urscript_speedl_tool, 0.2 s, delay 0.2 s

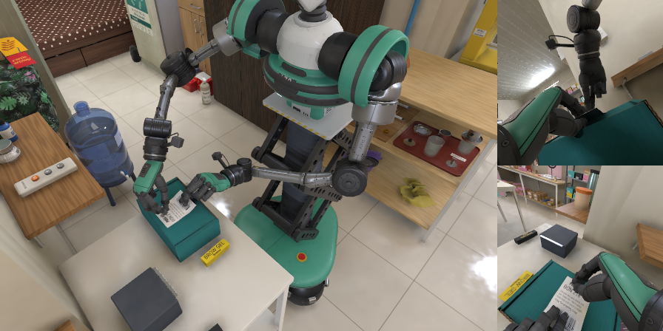R -246 702 532, 32 91 -27, -62 -1 -78, 0, tips 15 41 124, 23 51 125, 7 50 125, -10 41 60, -22 40 54. L -193 722 574, -69 39 -61, 21 92 34, 0, tips 15 -41 124, 23 -52 125, 6 -53 124, -10 -43 56, -22 -42 51. Base. Camera 811, -1 71 70, 100 2 0

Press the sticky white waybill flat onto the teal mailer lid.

speedl(in_tool([-0.014, -0.005, 0.034, 0.00, 0.00, 0.00]), a=5) # right
rq_move(255) # right
set_thumb([0.000, 0.000, 0.000]) # right
set_index([0.000, 0.000, 0.000]) # right
set_middle([0.000, 0.000, 0.000]) # right
set_ring([0.000, 0.000, 0.000]) # right
set_little([0.000, 0.000, 0.000]) # right
speedl(in_tool([0.000, 0.000, 0.000, 0.00, 0.00, 0.00]), a=5) # left
rq_move(255) # left
set_thumb([0.000, 0.000, 0.000]) # left
set_index([0.000, 0.000, 0.000]) # left
set_middle([0.000, 0.000, 0.000]) # left
set_ring([0.000, 0.000, 0.000]) # left
set_little([0.000, 0.000, 0.000]) # left
set_base([0.000, 0.000, 0.00])
